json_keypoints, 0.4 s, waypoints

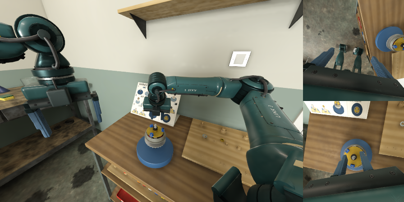R 459 -279 229, 33 -24 -91, -60 -80 -1, 37. L 416 24 332, 0 0 -100, 0 -100 0, 110. Base. Head -30 25. Camera 109 -46 510, 79 -45 -42, -50 -87 0
{"right": {"points": [419.4, -250.8, 338.1, 476.5, -256.6, 228.9, 441.9, -302.3, 228.3]}, "left": {"points": [416.0, 24.0, 451.9, 415.9, -41.1, 331.9, 415.9, 88.9, 331.8]}, "base": [0.0, 0.0, 0.000], "head": [-0.524, 0.435]}

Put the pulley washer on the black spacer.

{"right": {"points": [386.2, -397.7, 282.8, 433.8, -386.1, 169.6, 408.7, -437.7, 168.3]}, "left": {"points": [415.7, 23.5, 452.0, 415.7, -41.5, 332.0, 415.7, 88.5, 331.9]}, "base": [0.0, -0.1, 0.000], "head": [-0.523, 0.435]}
